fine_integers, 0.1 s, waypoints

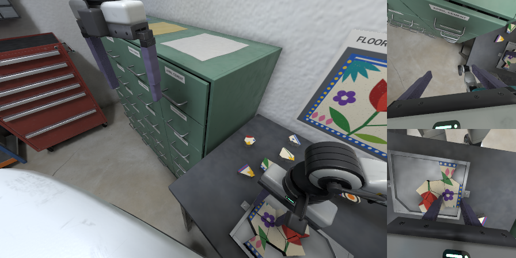R 334 -117 41, 0 0 -100, 41 91 0, 55. L 374 303 312, 0 0 -100, 0 -100 0, 128. Base. Camera 143 33 499, 63 29 -72, 41 -91 0
33370,-11715,4057,6638,30696,-37,5525,37371,30255,31212,31415,2,2,12800,0,0,0

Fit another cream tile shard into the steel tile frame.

33374,-11713,4123,6700,30757,53,6325,37415,30216,31194,31416,1,2,12800,-10,-6,0
